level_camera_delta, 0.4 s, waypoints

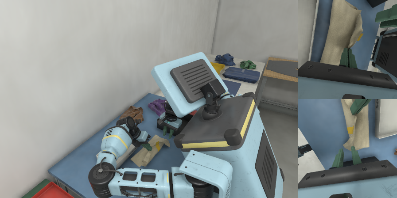R 99 725 850, -11 99 6, -83 -12 54, 24. L -4 770 794, 55 83 7, 75 -46 -48, 2. Base. Camera 821, 0 50 86, 100 1 0

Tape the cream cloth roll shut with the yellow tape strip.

R499499499501500501500 L498501501500499497498 B500500500
